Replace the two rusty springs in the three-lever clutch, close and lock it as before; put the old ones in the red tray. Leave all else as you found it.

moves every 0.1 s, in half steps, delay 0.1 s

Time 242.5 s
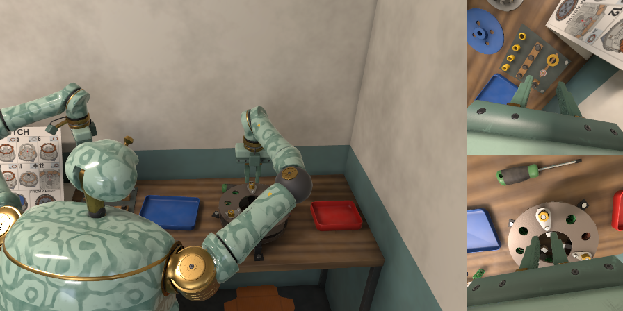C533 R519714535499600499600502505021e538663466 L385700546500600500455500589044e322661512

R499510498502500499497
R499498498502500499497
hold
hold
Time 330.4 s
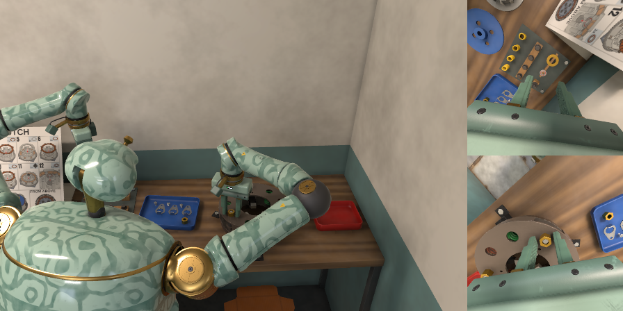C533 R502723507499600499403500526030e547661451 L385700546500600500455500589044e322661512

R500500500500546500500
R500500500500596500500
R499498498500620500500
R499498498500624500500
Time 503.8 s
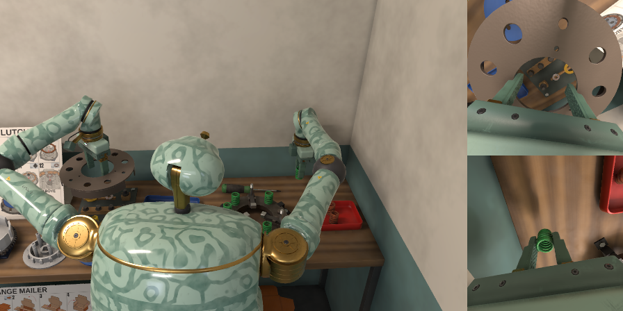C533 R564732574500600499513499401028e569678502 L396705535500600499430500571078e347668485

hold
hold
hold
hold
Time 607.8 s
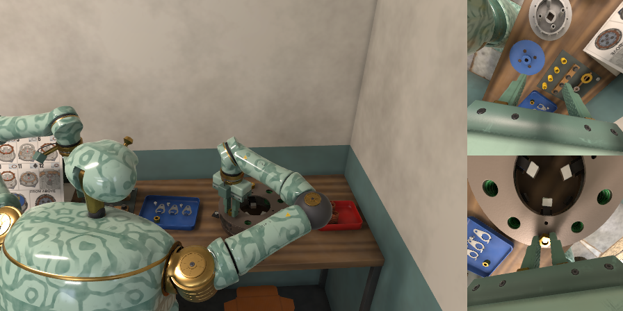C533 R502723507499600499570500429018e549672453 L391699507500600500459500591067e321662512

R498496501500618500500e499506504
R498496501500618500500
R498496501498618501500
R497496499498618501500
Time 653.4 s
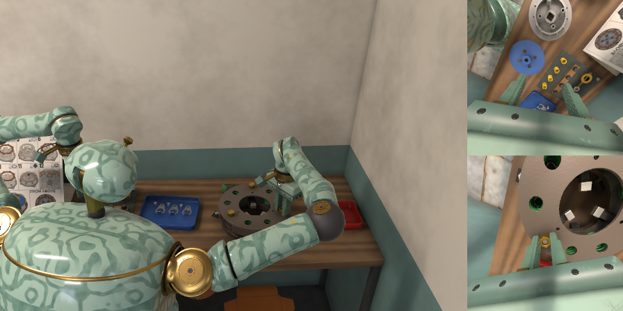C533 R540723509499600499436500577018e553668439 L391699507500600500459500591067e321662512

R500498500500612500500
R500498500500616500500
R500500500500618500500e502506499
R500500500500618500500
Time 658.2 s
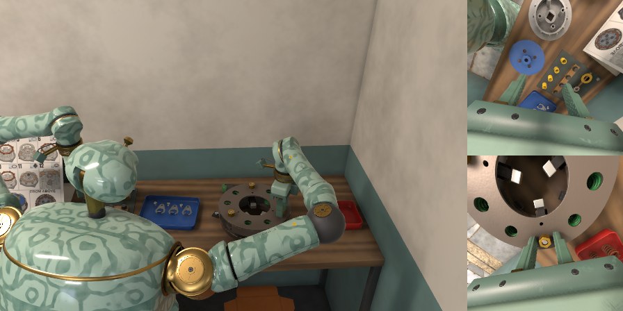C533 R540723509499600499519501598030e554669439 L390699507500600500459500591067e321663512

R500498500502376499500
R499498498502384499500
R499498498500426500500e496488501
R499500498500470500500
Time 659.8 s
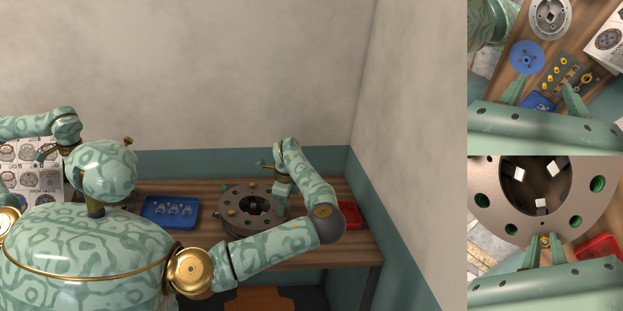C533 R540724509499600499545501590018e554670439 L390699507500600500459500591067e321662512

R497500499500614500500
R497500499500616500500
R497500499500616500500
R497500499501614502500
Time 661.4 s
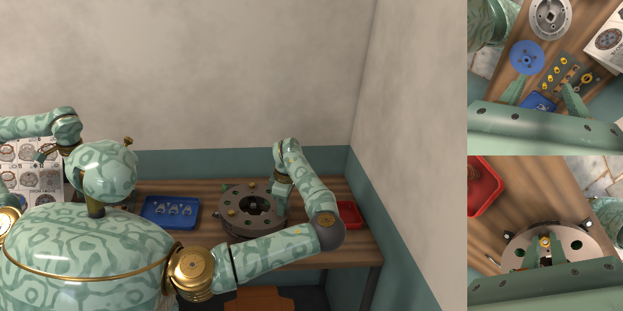C533 R540724509500600499459499409018e555677440 L391699507500600500459500591067e321663512

hold
R499498498500500500500
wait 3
R498498501500500500512
hold
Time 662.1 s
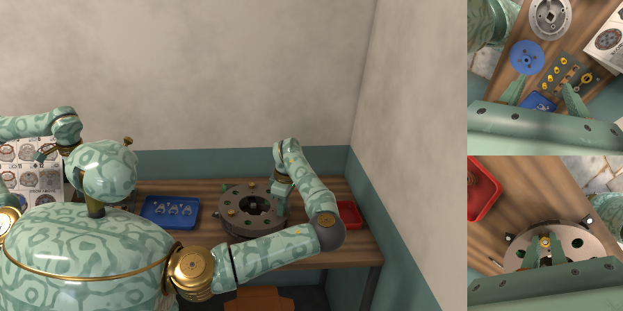C533 R540724509499600499456499410019e555677440 L390699507500600500459500591067e321662512

R497498499
R497500499500502500500
R499496498
R496472501500500500500
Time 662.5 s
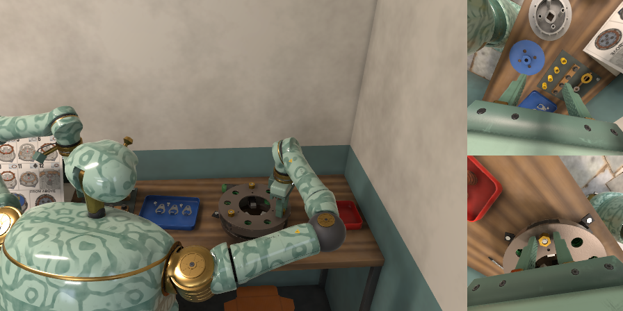C533 R540724509499600499455499411030e555677440 L390699507500600500459500591067e321662512

R489440504500496500500
R454444513500466500500
R413470522500432500497
R388494530500414500500
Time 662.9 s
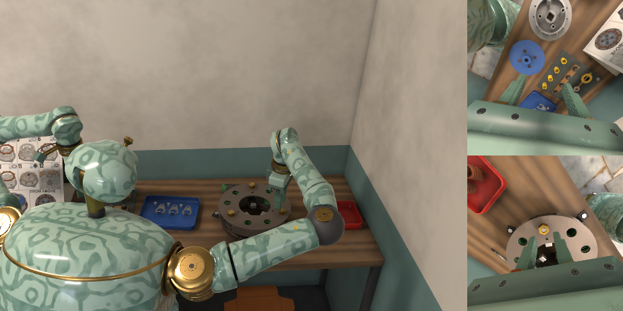C533 R536715511499600499463499407030e554672442 L391699506500600500459500591067e321662512

R382502532501412502500
R380504533501412502500
R380504533501410502500
R380504533501410502500
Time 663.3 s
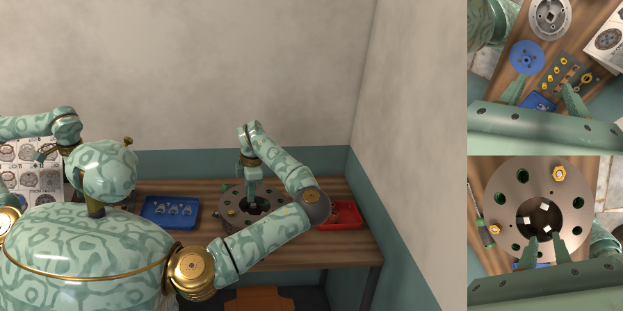C533 R512715517500600499525499403027e547669456 L391699507500600500459500591067e321662512

R380504533501412502497
R380504533501412502500
R380504533503412501500
R387514533503410501500
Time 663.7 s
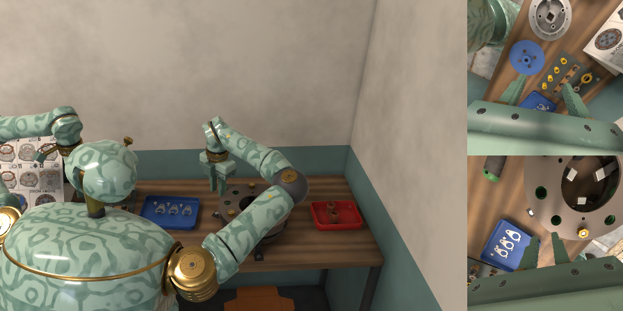C533 R488715524500600498578499438024e535666471 L391699507500600500459500591067e321662512

R394530530501410502500
R423554521501438502500
R455576510501474502500
R482590504
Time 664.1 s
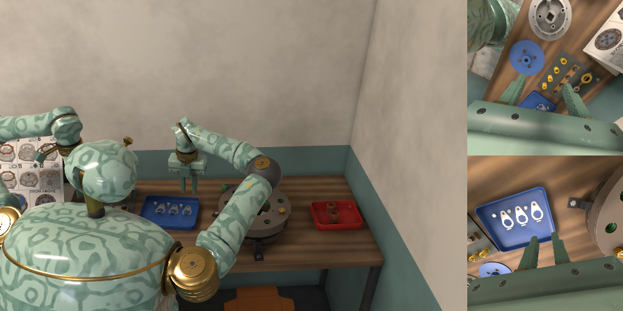C533 R467722530500600498600500491024e521667483 L390699507500600500459500591067e321662512

R494594500
R497564499503500501500
R499526498
hold
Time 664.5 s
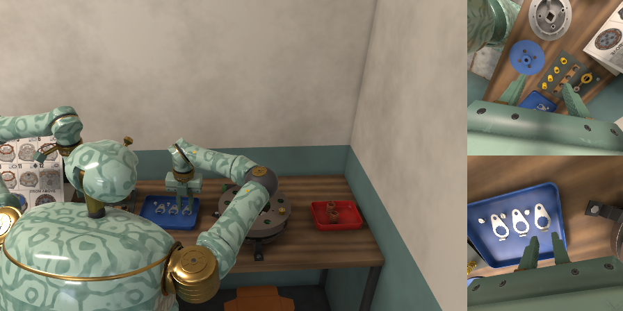C533 R464739530499600498600501493024e521677486 L390699507500600500459500591067e321662512

hold
R501514502
R501528502
R501532502
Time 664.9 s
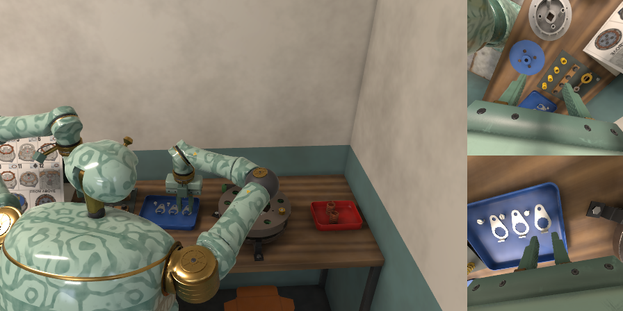C533 R464741531499600499600501493024e521679487 L390699507500600500459500591067e321662512

R500524500
R499512498
R501504497
hold
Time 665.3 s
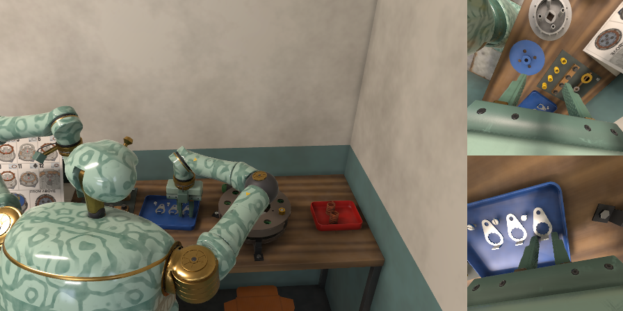C533 R464746531499600499600501493024e521681487 L390699507500600500459500591067e321662512

hold
R499498498499500498476
hold
R500498500500500500500
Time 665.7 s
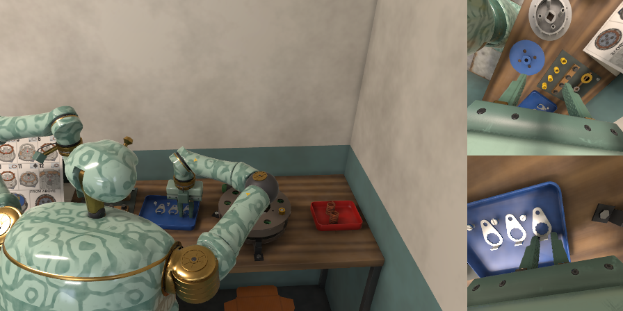C533 R464746531500600499600500493013e521681487 L390699507500600500459500591067e321662512

hold
R499498498
R499492498
R499484498
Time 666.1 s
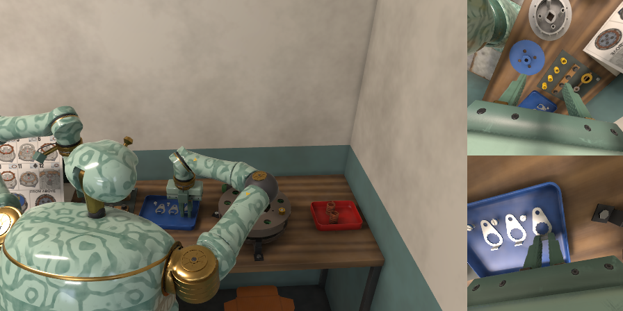C533 R464746531499600499600501493013e521681487 L390699507500600500459500591067e321662512

R500474500
R500464500
R500460500
R499462498
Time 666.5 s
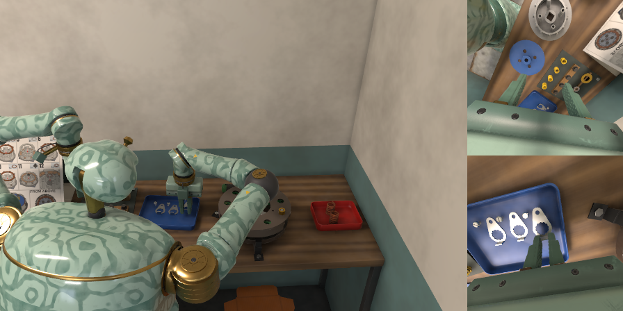C533 R464740531499600499600501493013e521677486 L390699507500600500459500591067e321662512

R499474498
hold
R500498500
hold
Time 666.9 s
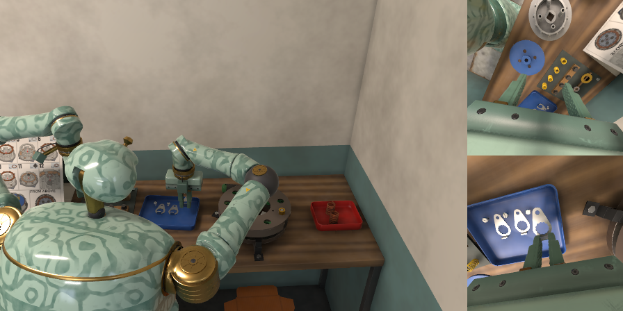C533 R464736531499600499600501493013e521675486 L390699507500600500459500591067e321662512

R500492500500508500500
R500456500500546500500
R500418500500588500500
R504400499499612498500
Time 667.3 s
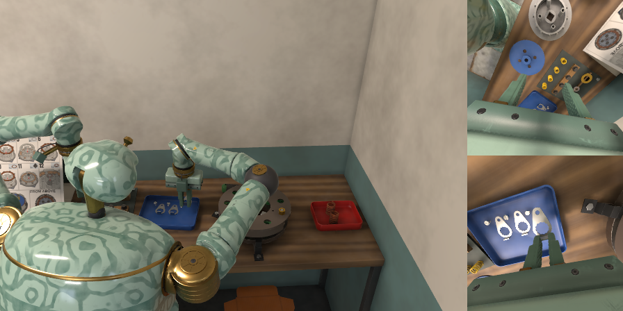C533 R465733531499600499598501480013e520674486 L391699507500600500459500591067e321662512

R513406500497616499500
R539432508498616501500
R567462518500616500500
R588486526500616500500
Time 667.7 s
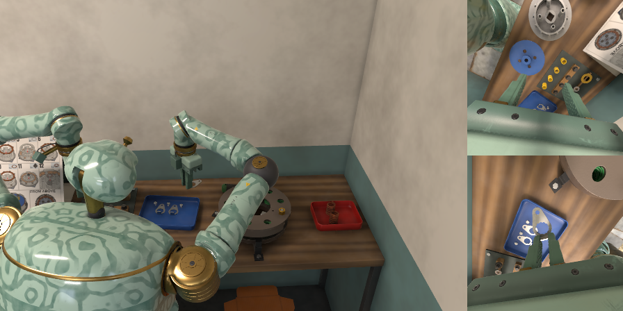C533 R470713533499600499543499410013e522666482 L390699507500600500459500591067e321662512

R598496529499616498500
R602500528499616498500
R602500528499616498500
R602500528500614500500
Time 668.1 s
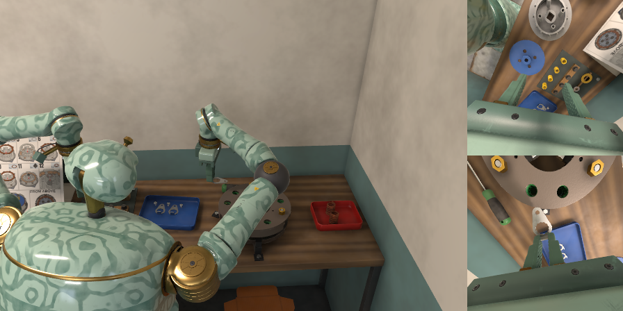C533 R488713538499600499470498404013e527668479 L390699507500600500459500591067e321662512

R602500530499614498500
R600500528499616498500
R593504526501610497500
R565524519502578499500
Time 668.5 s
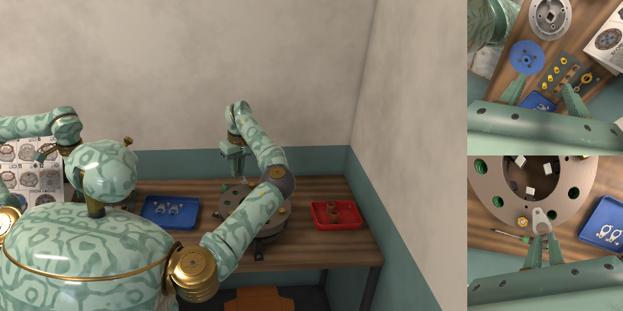C533 R509713544499600498409498458013e530670477 L390699507500600500459500591067e321662512

R533538510502542499500
R509530503
R500510500502504499500
hold
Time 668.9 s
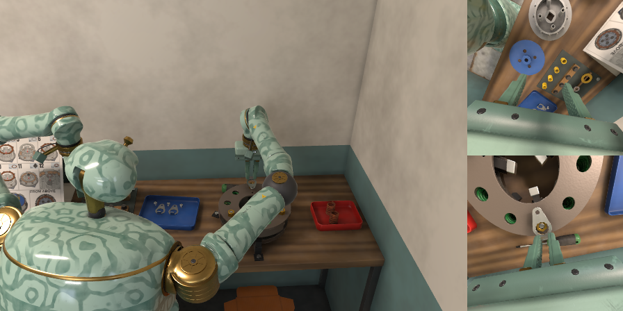C533 R518719547499600499400499496013e532675477 L391699507500600500459500591067e321662512

R499498498
hold
R501502497
R503504497
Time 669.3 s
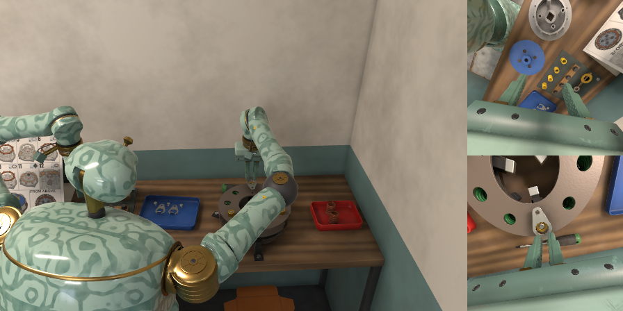C533 R518719547499600500400499496013e532675477 L390699507500600500459500591067e321662512

R501508497
R499508498500502500500
hold
hold
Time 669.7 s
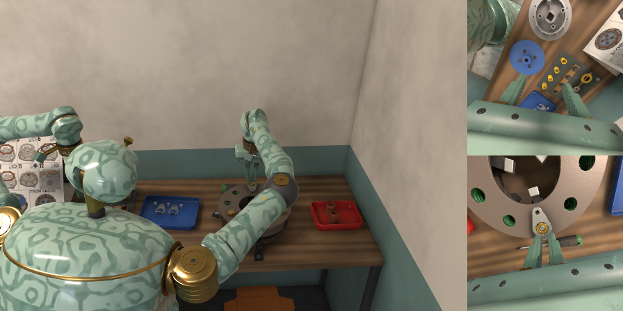C533 R518721547499600500400499497013e533676477 L390699507500600500459500591067e321662512

hold
R500504500
R500508500
R499510498
R499508498
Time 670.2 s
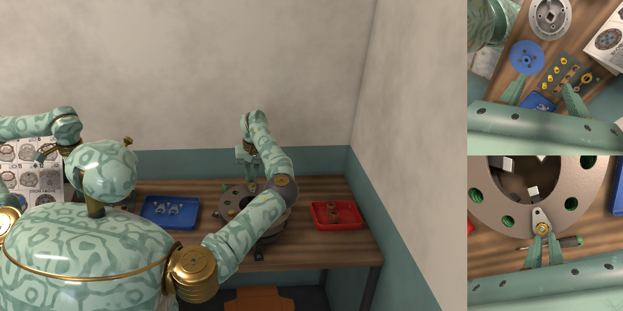C533 R518722547499600500400499497013e533677477 L390699507500600500459500591067e321662512

R499506498
R499506498
hold
hold
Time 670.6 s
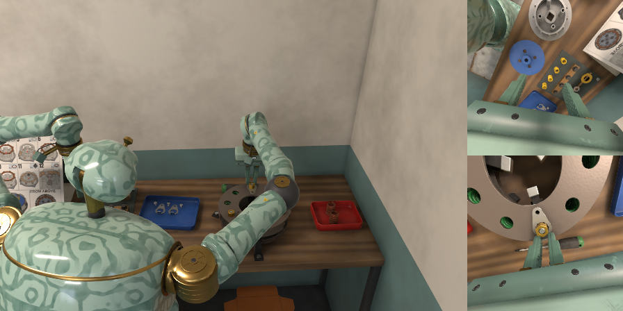C533 R518723547499600500400499497013e533678477 L390699507500600500459500591067e321662512

R500498500
hold
hold
hold
R499498498500500500511
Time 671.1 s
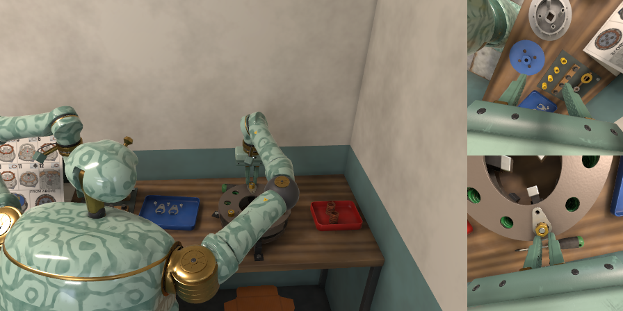C533 R519723547499600500400499497013e533678477 L390699507500600500459500591067e321662512

R499500498
hold
hold
hold
R497474497500496500500
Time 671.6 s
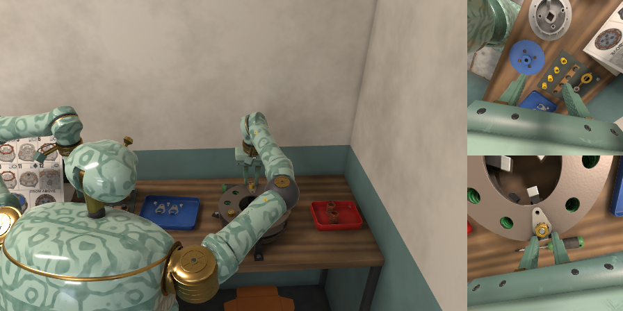C533 R518724547499600499400499497024e533678477 L390699507500600500459500591067e321662512

R490442495500490500500
R466440492500460500500
R439468486500418500500
R420494482499390498500
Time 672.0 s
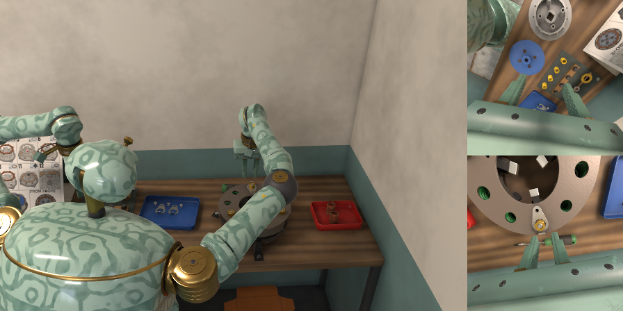C533 R516715546499600500401499485024e532673477 L390699507500600500459500591067e321662512

R415502479500382500500
R413502478500382500500
R411502479500384500500
R411502479500384500500
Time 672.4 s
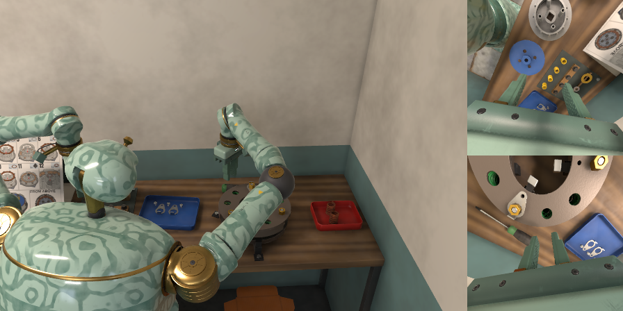C533 R498715542499600499444499417024e529670478 L390699507500600500459500591067e321662512

R413502480500382500500
R413502478500382500500
R411502479500382500500
R413504478501384502500
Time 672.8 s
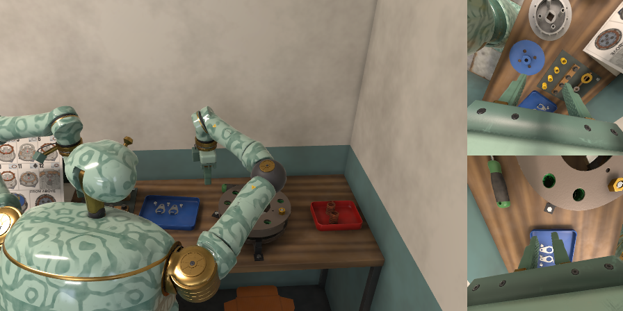C533 R480715538500600499526499403024e524667481 L390699507500600500459500591067e321662512

R413504480499384503500
R420510482498382501500
R429520483500384500500
R447544486501416502500
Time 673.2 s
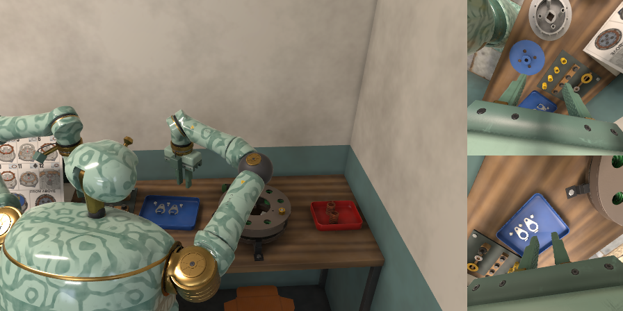C533 R462717534500600498590499456024e515665486 L390699507500600500459500591067e321662512

R463572489501460502500
R479592494
R491596497
R497570497
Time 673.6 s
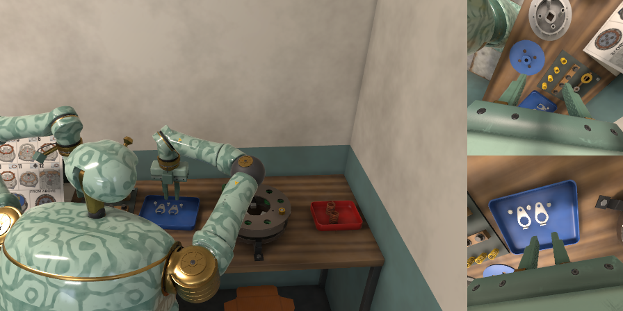C533 R453730531500600498600500493024e512672490 L390699507500600500459500591067e321662512

hold
hold
R500498500
hold
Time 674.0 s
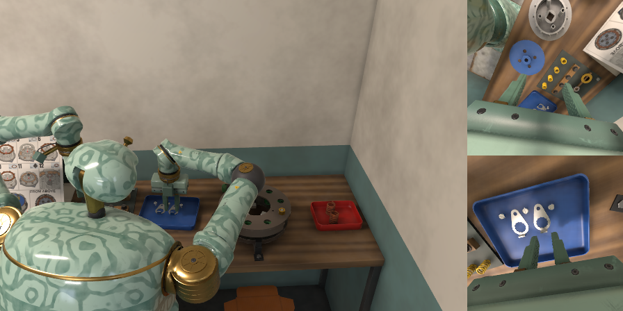C533 R453739531500600498600500493024e512677491 L390699507500600500459500591067e321662512

R500510500
R501524502500498500500
R501530502
R500528500
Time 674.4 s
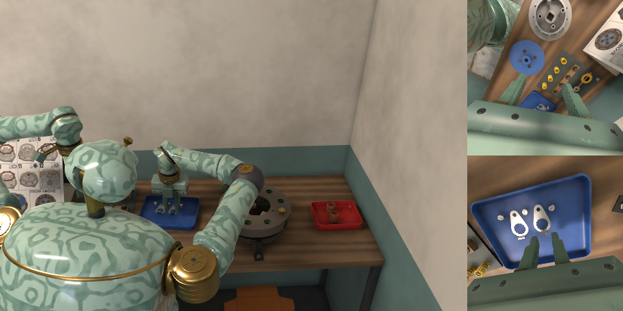C533 R453742531500600499600500493024e512679491 L390699507500600500459500591067e321662512

R499516498
hold
hold
R500500500500500500476
